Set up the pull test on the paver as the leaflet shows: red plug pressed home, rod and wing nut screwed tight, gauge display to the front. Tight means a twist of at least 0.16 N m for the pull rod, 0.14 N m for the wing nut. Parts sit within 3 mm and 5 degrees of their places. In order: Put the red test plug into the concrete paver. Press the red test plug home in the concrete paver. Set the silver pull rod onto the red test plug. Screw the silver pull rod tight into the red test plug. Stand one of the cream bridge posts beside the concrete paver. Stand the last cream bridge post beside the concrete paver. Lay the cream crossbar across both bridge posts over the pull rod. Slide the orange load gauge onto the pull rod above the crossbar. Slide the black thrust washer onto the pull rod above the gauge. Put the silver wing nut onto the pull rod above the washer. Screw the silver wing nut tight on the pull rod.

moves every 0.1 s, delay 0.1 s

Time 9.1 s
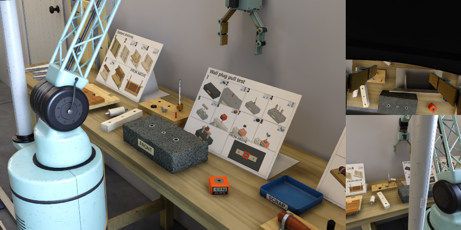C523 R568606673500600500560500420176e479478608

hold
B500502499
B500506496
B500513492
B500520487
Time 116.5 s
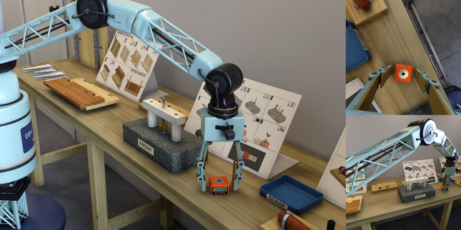C523 R538681548500600500400500495086e444556607

R500500500500500500460
hold
R500500500500500500460
R500500500500500500460
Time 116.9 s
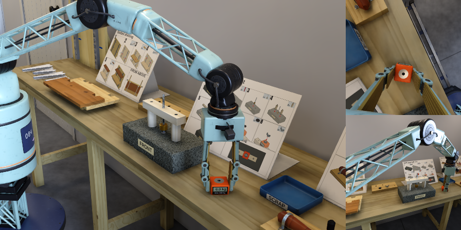C523 R538681548500600500400500495058e444556607

R500500500500500500490
R500500500500500500490
R500500500500500500490
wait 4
R500487500500501500500
R499473501500503500500
R496456506500507500500
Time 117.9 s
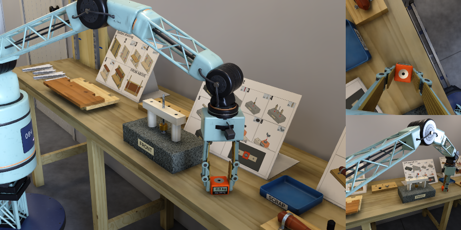C523 R538680548500600500400500495057e444555607

R493451511500511500500
R488449518500513501500
R484451523501513501500
R481456528501512501500
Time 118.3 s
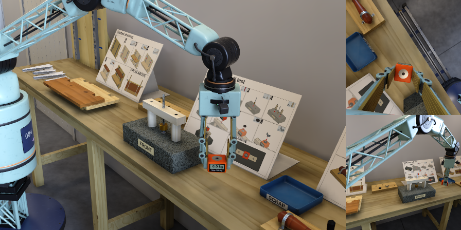C523 R535660553501600499401501510057e438540612

R478459532501512501500
R477463535501513502500
R475465537501512502500
R475467538502512502500
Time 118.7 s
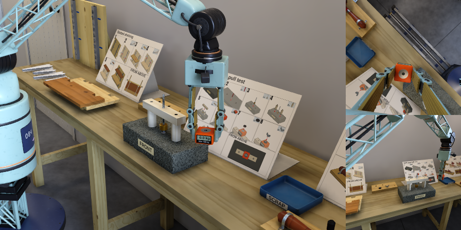C523 R525641568502600498405502531057e425514626

R474468539502511502500
R474471539502511502500
R473470539502512502500
R474470539502512502500
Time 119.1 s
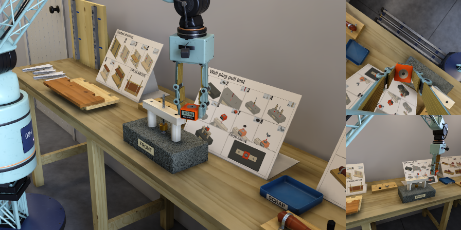C523 R515629582502600499411502545057e416502635

R473472541502512502500
R473475541501513502500
R472479542501514502500
R472490542502516502500
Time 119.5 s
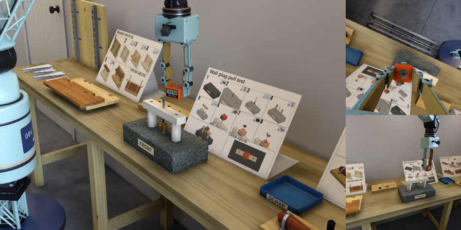C523 R504618600502600499421502561057e404488647

R474503538502517501500
R484515525502513501500
R494520511502508502500
R500515502
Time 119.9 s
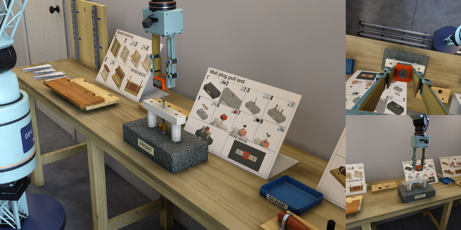C523 R493618615502600498437502578057e395480656

R501506500501501501500
hold
R500500500
hold
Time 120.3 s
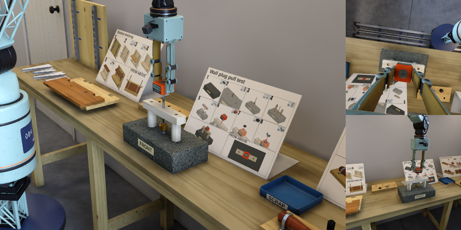C523 R493622616500600500440500580057e397482655

R500504500
R500510500
R500516500
R500518500
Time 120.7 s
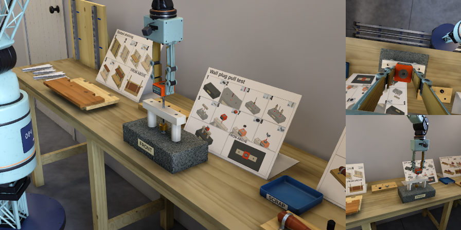C523 R493624615500600500440500580057e398482654

R500521500
R500523500
R500520500
R500513500
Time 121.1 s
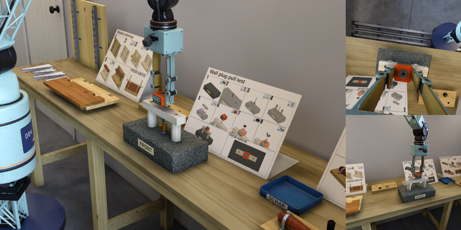C523 R493634615500600500439500580057e402485653

R500505500
hold
hold
R499501500500500500519
hold
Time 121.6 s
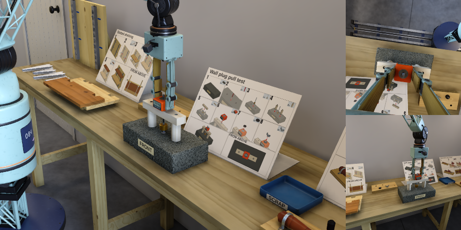C523 R493637615500600500439500580057e403486652

hold
hold
hold
hold
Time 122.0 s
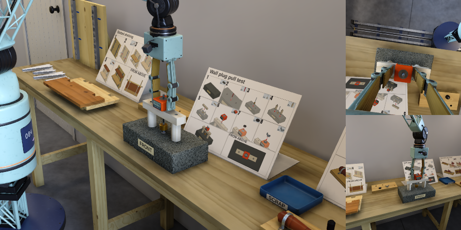C523 R493638615500600500439500580076e403486652

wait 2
R501489500
R500476501
R499466503500497500500
R499466507500494500500
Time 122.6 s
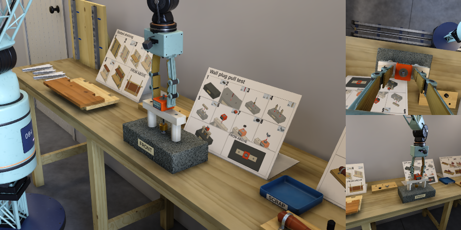C523 R493633616500600500439500580076e401484653

R498471522500489500500
R494478538500484501470
R493490549500483501500
R492501552500484501500
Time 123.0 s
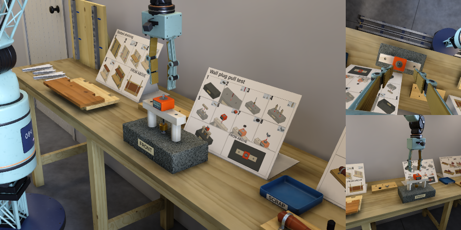C523 R492620625501600500428501569076e394479660

R492509553501485501500
R492512552501486500500
R493514551501486500500
R492515552502487501500
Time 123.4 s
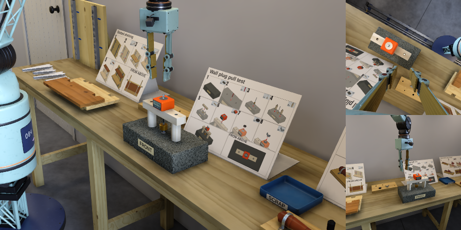C523 R489623647501600498414501551046e390475670

R493516551502487501500
R492516550502487500500
R492517551502487500500
R492519550502487501500
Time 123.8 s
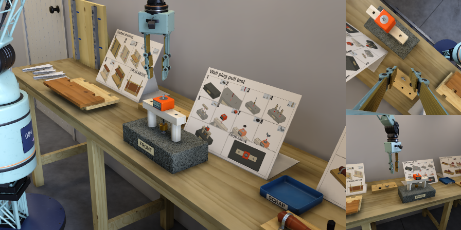C523 R485630672501600498405501530046e391475682

R493522549502487501500
R493525547502486500500
R494530545502486500500
R494535540502485500500
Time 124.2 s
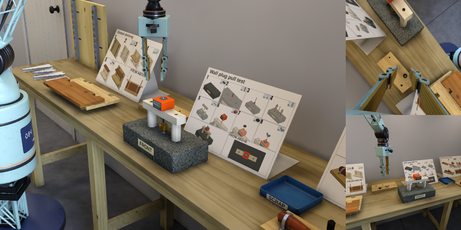C523 R483638690500600498401500512046e394476689

R496541532503485500500
R496544524503486500500
R498539514502489500500
R499530507502493499500
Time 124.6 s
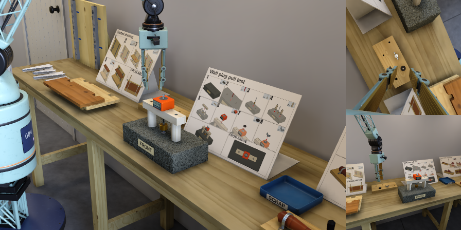C523 R481655705500600499400500491046e403482697

R500515502502497499500
R500506500
hold
hold
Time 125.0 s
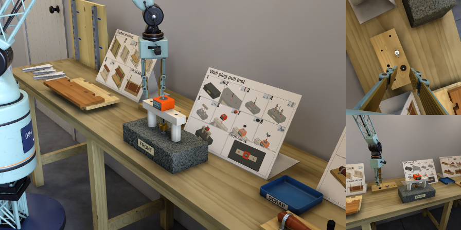C523 R481663707500600500401500484046e409485698

R500512500500500500500
R500523500
R500527500
R499520500
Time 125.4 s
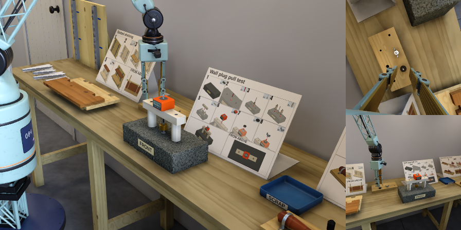C523 R481668707500600500401500484046e412488698

R500514500
R500511500
hold
hold
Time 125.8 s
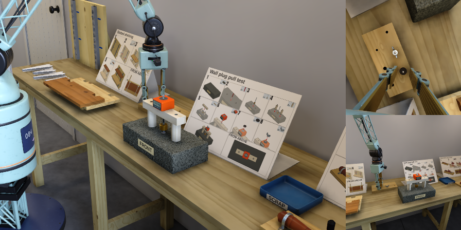C523 R480675706500600500401500484046e417492699

R501501500500500500460
R501501500500500500490
R500501500500500500460
R500501500500500500460
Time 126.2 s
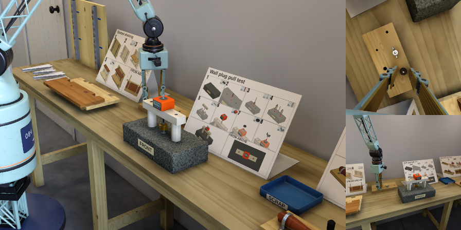C523 R481675706500600500401500484038e417492699

R500501500500500500468
hold
hold
hold
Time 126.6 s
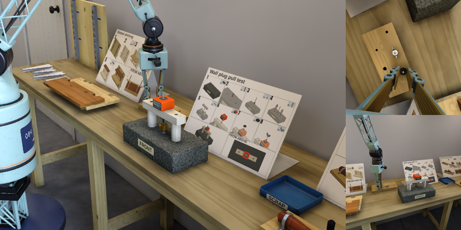C523 R481675706500600500401500484025e417492699

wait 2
R500488500
R501474499
R502460495500503500500
R506455489500507500500
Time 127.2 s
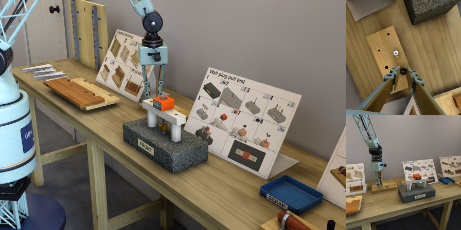C523 R481668706501600500401501484025e413489698

R511454478500508501500
R516458468500509501500
R521466460500509501500
R522471455499509501500
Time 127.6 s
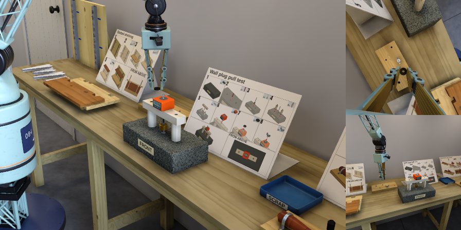C523 R486649696501600501400501497025e402481692

R521475452499508500500
R518476450498508500500
R514477448498508499500
R511478448498508500500
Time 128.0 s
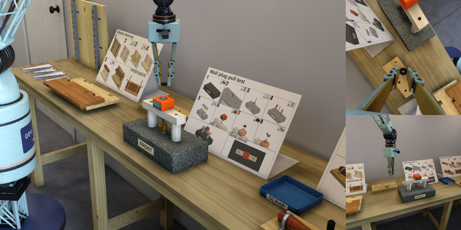C523 R494638675500600501400500509025e401480682

R507478447498508500500
R504479446498507500500
R501479445498507500500
R499480446499507500500
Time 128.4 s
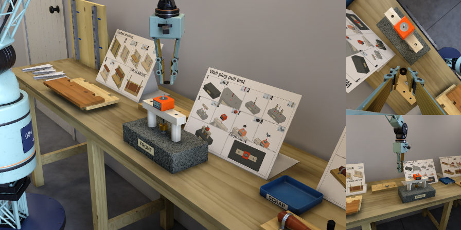C523 R496628653500600501402500520025e399480672

R497481445499507500500
R496484445498507500500
R495489445498507501500
R495495447498508501500
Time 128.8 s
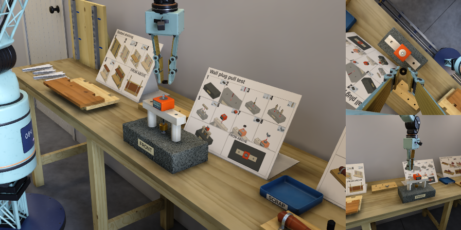C523 R495620629501600502405501530025e396479662

R496508462498507501500
R498517480498504500500
R500515494
R500506499498501500500
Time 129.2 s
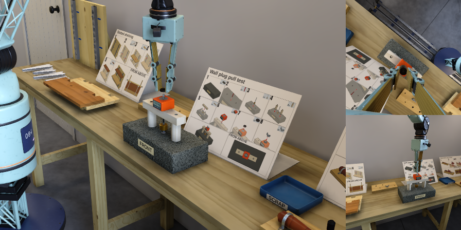C523 R493624615500600501408500538025e397482654

hold
R500500500
R500501500
R500505500
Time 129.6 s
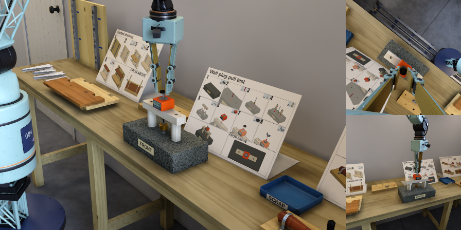C523 R493624615500600500408500539025e398482654

R500511500
R500514500
R500513500
R500507500
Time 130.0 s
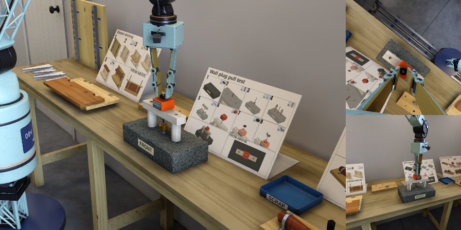C523 R493629615500600500408500539025e399483654

R500502500
hold
hold
R500500500500500500519
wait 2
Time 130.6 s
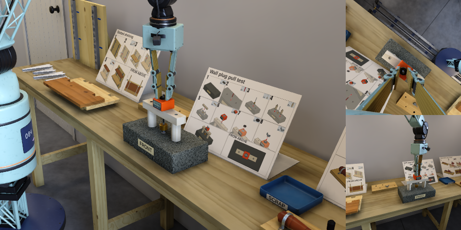C523 R493630615500600500408500539026e400484653

hold
hold
hold
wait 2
R500490502500499500500
